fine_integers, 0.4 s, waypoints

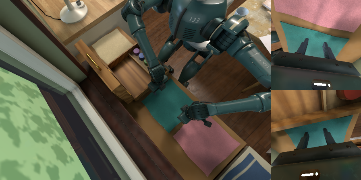R 407 146 46, -1 13 -99, -100 -2 0, 50. L 404 347 48, -1 -13 -99, 100 -1 0, 50. Base. Camera 635 324 829, -14 -33 -93, -77 63 -10
40685,14626,4619,-21730,21389,1452,4973,40436,34697,4819,21677,21422,-1496,4957,0,0,0

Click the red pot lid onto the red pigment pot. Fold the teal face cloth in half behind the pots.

40420,14496,1832,-21726,21386,1444,4973,40635,35233,1982,21666,21417,-1481,4957,-12,-8,0
